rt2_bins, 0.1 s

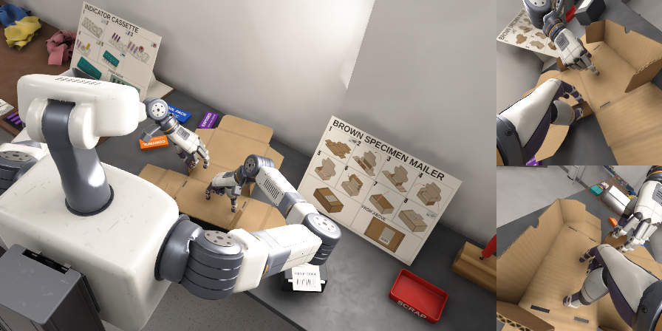R 506 -37 16, -13 1 -99, 8 100 0, 57, tips 17 -4 124, 16 93 125, 6 43 71, -10 40 63, -21 40 57. L 573 119 67, 4 0 -100, -7 100 0, 19, tips 15 -51 120, 23 -63 123, 4 -106 125, -13 -103 122, -24 -84 107. Base. Camera -289 -400 1134, 64 23 -73, 39 -92 6

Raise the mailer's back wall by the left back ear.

0 128 128 128 128 128 128 142 128 127 128 128 128 128 128 128 128 128 128 128 128 128 128 120 128 124 128 125 128 246 128 128 128 128 128 128 128 128 128 128 128 128 128 128 128 128 128 128
